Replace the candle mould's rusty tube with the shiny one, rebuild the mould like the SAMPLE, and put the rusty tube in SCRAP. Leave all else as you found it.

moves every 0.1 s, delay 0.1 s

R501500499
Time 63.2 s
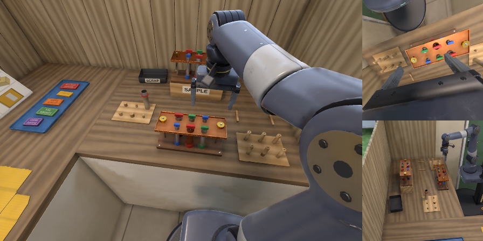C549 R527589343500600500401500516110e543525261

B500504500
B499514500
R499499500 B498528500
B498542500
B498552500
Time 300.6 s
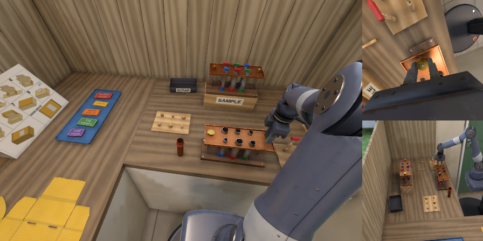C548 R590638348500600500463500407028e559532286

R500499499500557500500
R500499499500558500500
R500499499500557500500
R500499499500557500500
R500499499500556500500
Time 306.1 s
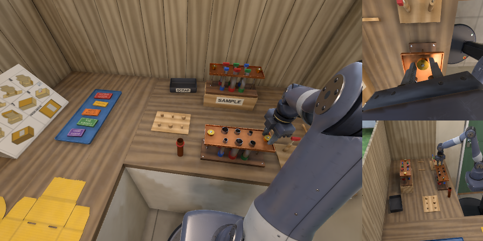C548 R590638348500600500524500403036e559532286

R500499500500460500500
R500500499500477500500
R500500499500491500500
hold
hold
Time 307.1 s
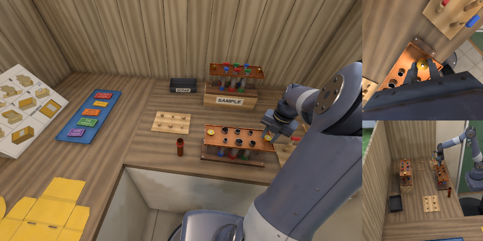C548 R590638348500600500574500433029e559532286

R500499499500518500500
R500499499500535500500
R500499499500547500500
R500499499500555500500
R500499499500556500500
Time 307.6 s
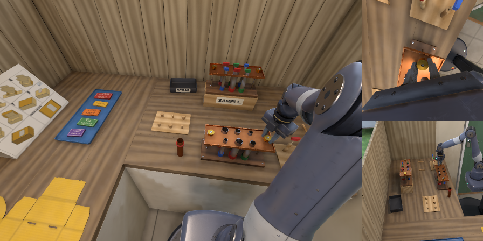C548 R590638348500600500536500407028e559532286

R500499499500558500500
R500499499500557500500
R500499499500557500500
R500499499500556500500
R500499500500557500500
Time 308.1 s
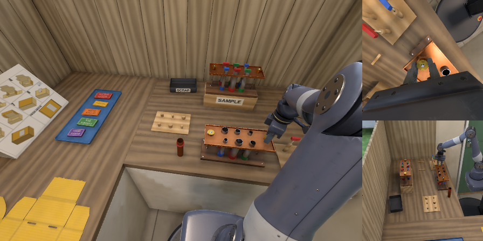C548 R590638348500600500436500423028e559532286

R500499500500557500500
R500499500500558500500
R500499500500558500500
R500499500500558500500
R500499500500557500500
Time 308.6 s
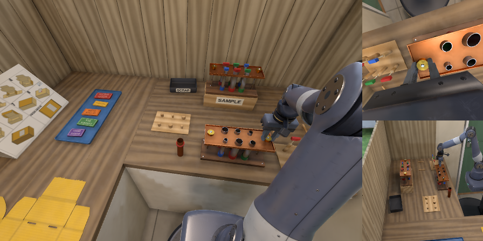C548 R590638348500600500402500520028e559532286

R500499500500556500500
R500499500500556500500
R500499500500557500500
R500499499500557500500
R500499499500558500500
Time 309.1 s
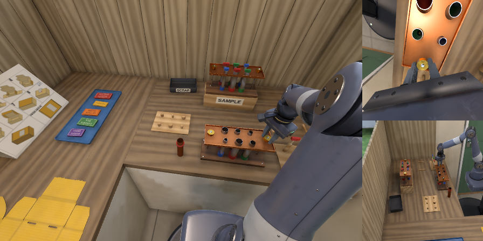C548 R590638348500600500469500595028e559532286

R501499499500557501500
R501499499500557501500
R500499499500558500500
R500499499499557500500
R500499499499558500500
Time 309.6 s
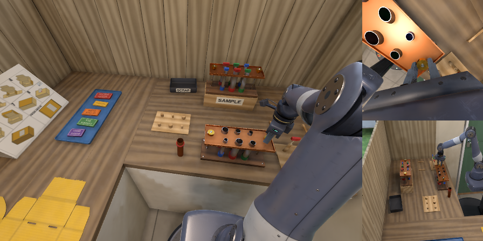C548 R590638348500600501561500579028e559532286

R500499499499555500500
R500499499500549500500
R500499499500540500500
R500499499500524500500
R500499499500508500500
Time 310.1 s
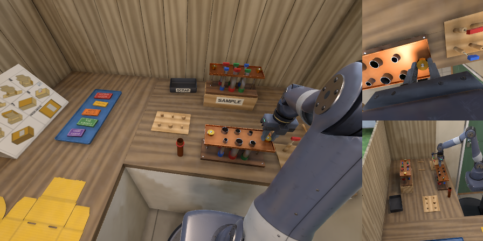C548 R590638348500600500599500486028e559532286

hold
hold
R500499499500500500514
R500499499500500500508
hold
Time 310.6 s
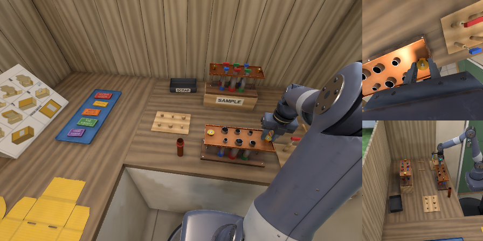C548 R590638348500600500598500479030e559532286

hold
R500500499500497500500
R500500499500482500500
R500500500500465500500
R500500500500451500500
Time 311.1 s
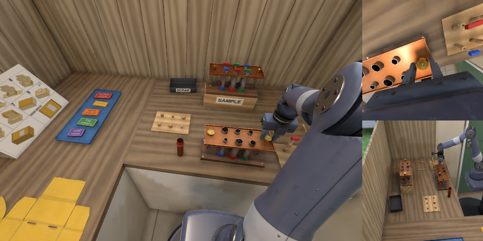C548 R590638348500600500599500489036e559532286

R500499499500445500500
R500499499500444500500
R500499499500442500500
R500500500500442501500
R500500500500443501500
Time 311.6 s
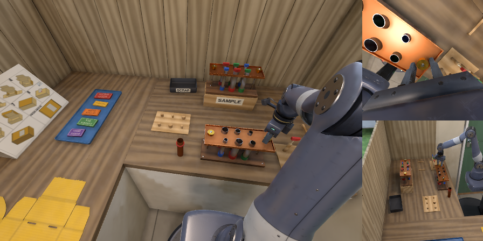C548 R590638348500600500563500578036e559532286

R500500499500443500500
R500499499501442500500
R500499499500444500500
R500500499500443500500
R500500500500442500500
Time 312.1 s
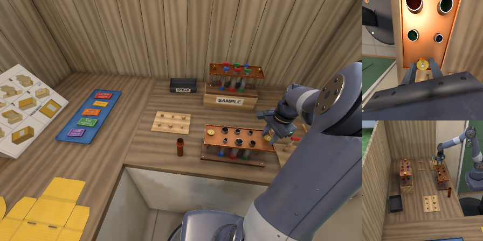C548 R590638348500600500463500593036e559532286

R500500500500443500500
R500499499500443500500
R500499499500443500500
R500499499500444500500
R500500500500443500500
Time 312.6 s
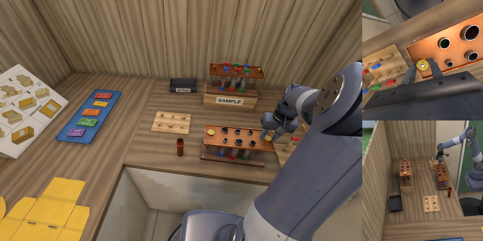C548 R590638348500600500401500512036e559532286

R500500500500443500500
R500500499500443500500
R500499499500442500500
R501499499500443500500
R501500500500442500500
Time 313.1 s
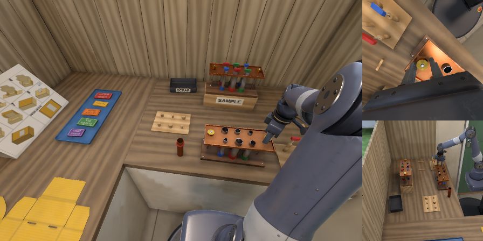C548 R590638348500600500442500419036e559532286

R500500500500443500500
R500499499500444501500
R500499499500445501500
R500500499501449500500
R500500500501459500500
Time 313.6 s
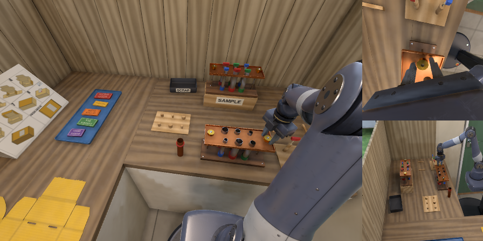C548 R591638348499600499543500410036e559532286

R500499499500477500500
R500500499500492500500
hold
hold
R500499500500501500484
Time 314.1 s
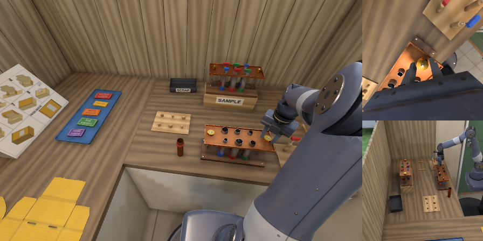C548 R590638348500600500574500433036e559532286

hold
hold
hold
R500500499500503500500
R500500499500518500500
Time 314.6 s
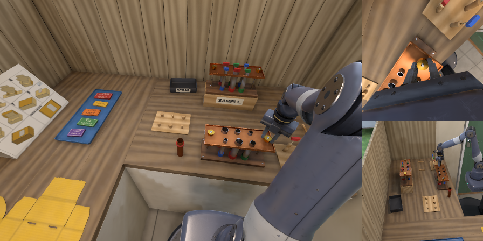C548 R590638348500600500574500433028e559532286

R500500499500535500500
R500500499500547500500
R500500499500554500500
R500500499500558500500
R500500499500557500500
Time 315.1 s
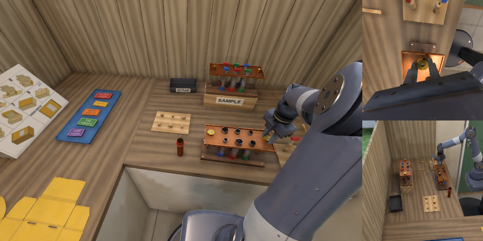C548 R590638348500600500516500401028e559532286

R500500499500558500500
R500500500500557500500
R500500500500557500500
R500500500500558500500
R500500500500556500500
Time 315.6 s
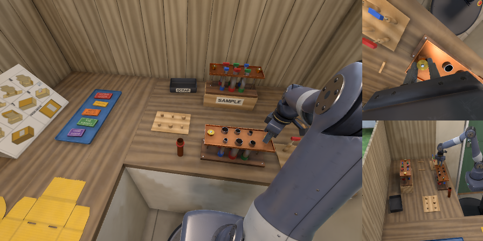C548 R590638348500600500421500439028e559532286

R500500500500557500500
R500500500500558500500
R500500500500557500500
R500500500500557500500
R500500500500557500500
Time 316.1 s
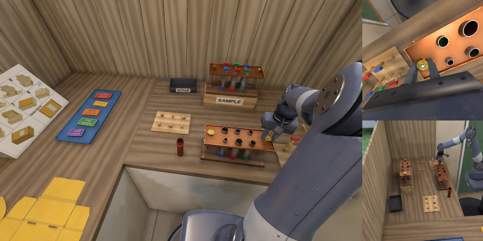C548 R590638348500600500408500540028e559532286

R500500500500556500500
R500500500500556500500
R500500500500558500500
R501500499500557500500
R501500499500557501500
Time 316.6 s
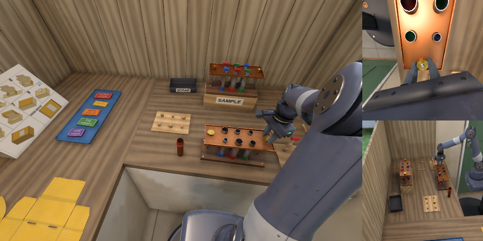C548 R590638348500600500491500600028e559532286

R501500499500557500500
R500500499500558500500
R500500499500558500500
R500500499500558500500
R500500499500555500500
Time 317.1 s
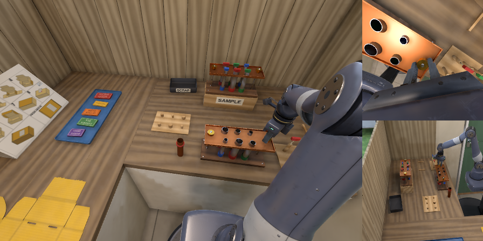C548 R590638348500600500583500555028e559532286

R500500499500550500500
R500500499500541500500
R500500499500524500500
hold
hold
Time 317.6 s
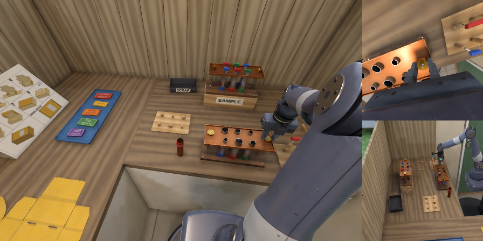C548 R590638348500600500598500481028e559532286

hold
R500500499500500500515
R500500499500500500508
hold
hold
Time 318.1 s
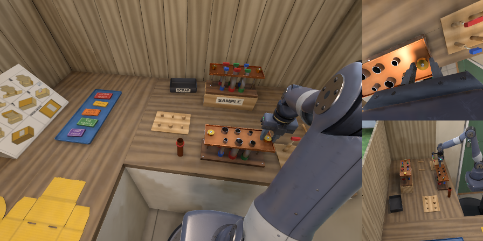C548 R590638348500600500598500479036e559532286

R500499500500490500500
R500499500500473500500
R500499499500458500500
R500500499500450500500
R500500499500445500500
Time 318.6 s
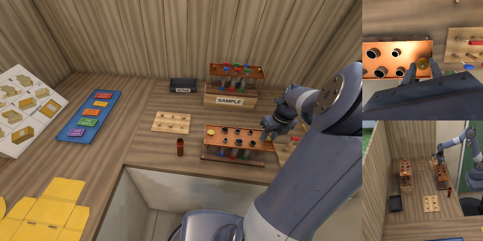C548 R590638348500600500597500524036e559532286

R500500500500444500500
R500499500500443500500
R500499499500443500500
R500499499500444500500
R500500499500444501500
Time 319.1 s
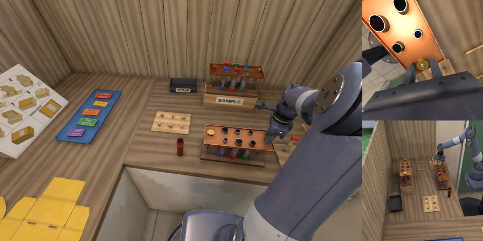C548 R590638348500600500527500596036e559532286

R500500500500444501500
R501500500500445500500
R500499499500444500500
R500499499500444500500
R500500499500448500500
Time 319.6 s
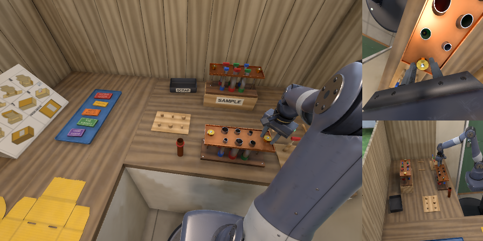C548 R590638348500600500430500571036e559532286

R500500499500455500500
R500500499500468500500
R500499500500486500500
hold
hold
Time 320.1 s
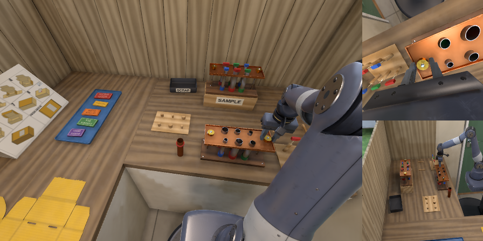C548 R590638348500600500402500521036e559532286

R500500499
hold
hold
R500500499
hold
hold
R500500499501500500484
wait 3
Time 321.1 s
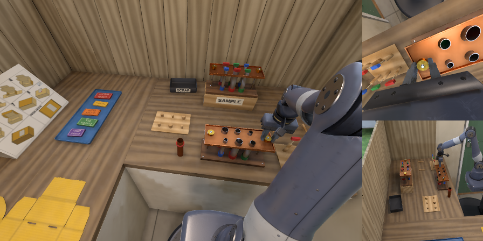C548 R590638348500600500402500521030e559532286

R500499500500502500500
R500499500500516500500
R500499500500533500500
R501499500500545500500
R501499500500551500500
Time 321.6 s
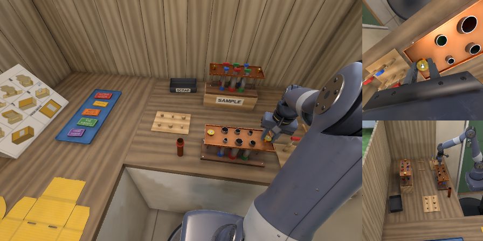C548 R590638348500600500410500544028e559532286

R501499500500553500500
R501499500500554500500
R501499500500554500500
R501499499500553500500
R501499499500554500500
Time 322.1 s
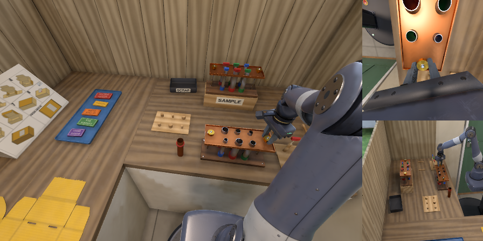C548 R590638348500600500486500599028e559532286

R501499499500553500500
R501499499500553500500
R501499499500554501500
R501499499500553501500
R501499498500552500500
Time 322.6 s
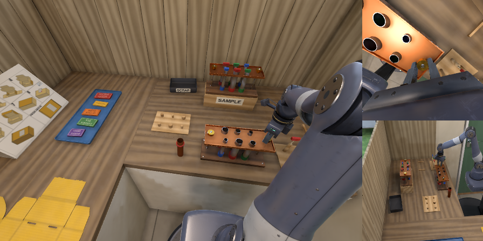C548 R590638348500600500569500572028e559532286

R501499498499547500500
R500499498499538500500
R500499498500522500500
hold
hold
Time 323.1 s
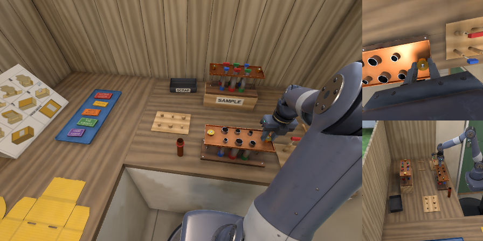C548 R590638348500600500600500497028e559532286

R500499498500501500514
R500499498500500500511
hold
hold
R500498500
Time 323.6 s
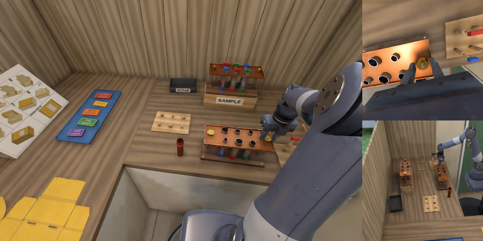C548 R590638348500600500600500496039e559532286

R500488500
R502477500500496500500
R508474500500478500500
R516477501500459500500
R521486503500450500500
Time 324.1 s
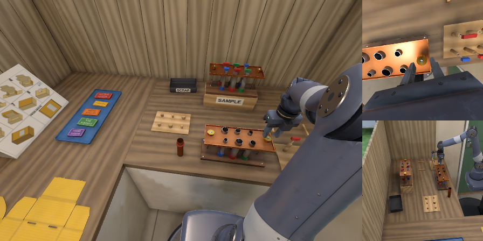C548 R592631348500600501599500510039e558531283

R523494503500447500500
R520499502499445500500
R516500502500444500500
R513501502500445500500
R513501501500445500500
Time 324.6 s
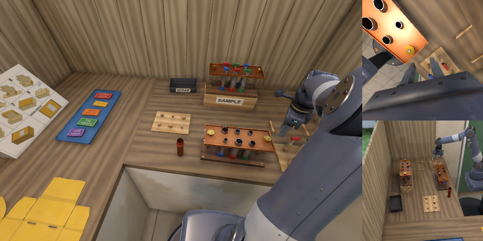C548 R601627350500600500555500584039e562532285

R513502501500444500500
R513502502501444500500
R514502502501445500500
R514502501500445500500
R513502501500445500500
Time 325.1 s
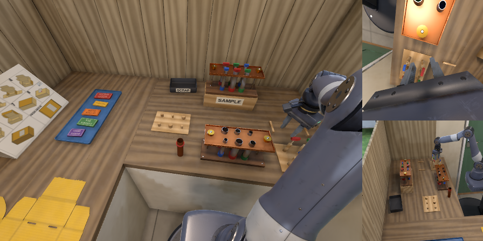C548 R609628351499600500447499585039e566535288

R512502501500445500500
R513503502500444500500
R513503502500445500500
R513504501501445500500
R513505501501445500500
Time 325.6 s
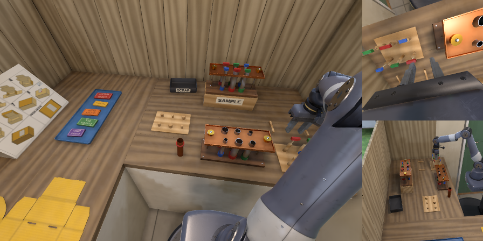C548 R616630353499600500400499499039e571538291

R517510502501445499500
R521515503500445499500
R519520502500448500500
R513521501500453500500
R507519501501463500500
